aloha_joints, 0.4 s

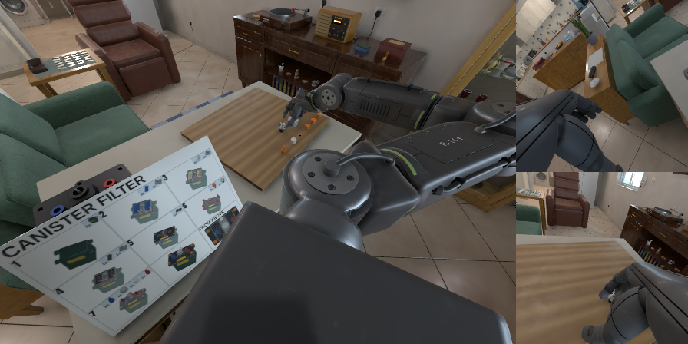R joints 87 139 -98 118 81 -36 49, 243 -597 1004, 39 25 -89, 54 -84 0, 25, tips 13 14 104, 13 66 105, 5 37 63, -8 34 56, -18 33 50. L joints -20 136 38 104 109 -59 44, 513 243 1244, 0 0 -100, -100 0 0, 81, tips 13 10 103, 18 -89 104, 3 -90 105, -11 -90 102, -24 -88 86. Torso joints 740. Base. Head -63 52. Camera 85 -68 1404, 28 -55 -78, -89 -45 0
[-0.342, 2.366, 0.657, 1.819, 1.900, -1.038, 0.762, 1.00, 0.013, 0.010, 0.103, 0.018, -0.089, 0.104, 0.003, -0.090, 0.105, -0.011, -0.090, 0.102, -0.024, -0.088, 0.086, 1.515, 2.428, -1.709, 2.057, 1.418, -0.620, 0.860, 0.31, 0.013, 0.014, 0.104, 0.013, 0.066, 0.105, 0.005, 0.037, 0.063, -0.008, 0.034, 0.056, -0.018, 0.033, 0.050, 0.740, 0.000, 0.000, 0.000, -1.101, 0.901]

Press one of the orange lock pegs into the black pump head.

[-0.341, 2.366, 0.656, 1.820, 1.899, -1.037, 0.763, 1.00, 0.013, 0.010, 0.103, 0.018, -0.089, 0.104, 0.003, -0.090, 0.105, -0.011, -0.090, 0.102, -0.024, -0.088, 0.086, 1.748, 2.518, -2.063, 1.834, 1.792, -0.372, 0.377, 0.31, 0.013, 0.013, 0.104, 0.013, 0.066, 0.105, 0.005, 0.037, 0.063, -0.008, 0.034, 0.056, -0.018, 0.033, 0.050, 0.740, 0.000, 0.000, -0.001, -1.099, 0.901]
